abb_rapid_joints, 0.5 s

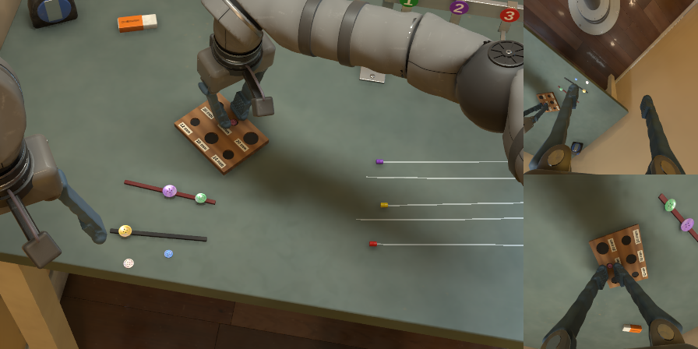R joints 77 25 -89 52 -126 89 -173, 701 -242 23, 9 -1 -100, 9 100 0, 12. L joints 94 32 -80 94 140 -128 95, 542 132 269, 0 0 -100, 24 97 0, 124. Camera 96 208 1082, 40 -34 -85, -61 -79 3
T_ROB_R: MoveAbsJ [76.7,24.7,-88.6,52.2,-126.2,89.4,-172.6], vmax, fine, tool0;
T_ROB_R: g_MoveTo 12.0;
T_ROB_L: MoveAbsJ [94.4,31.6,-80.0,93.7,140.1,-127.6,94.5], vmax, fine, tool0;
T_ROB_L: g_MoveTo 124.0;

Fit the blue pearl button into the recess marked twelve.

T_ROB_R: MoveAbsJ [78.5,25.5,-89.0,53.8,-125.9,91.2,-172.6], vmax, fine, tool0;
